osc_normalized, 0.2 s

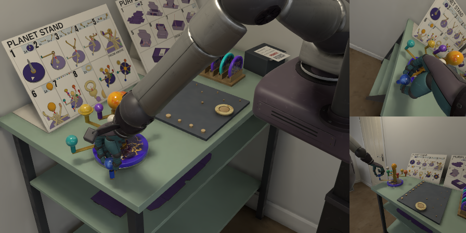R 377 396 91, 0 0 -100, 100 -6 0, 27, tips 15 25 124, 24 66 126, 6 67 125, -10 40 63, -21 40 57. Base. Camera -308 833 764, 60 -57 -56, -69 -72 0

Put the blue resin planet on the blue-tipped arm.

[0.000, -0.003, -0.033, 0.000, 0.000, 0.000, 0.76, 0.000, 0.000, 0.000, 0.000, 0.000, 0.000, 0.000, 0.000, 0.000, 0.000, 0.000, 0.000, 0.000, 0.000, 0.000, 0.000, 0.000, 0.000]
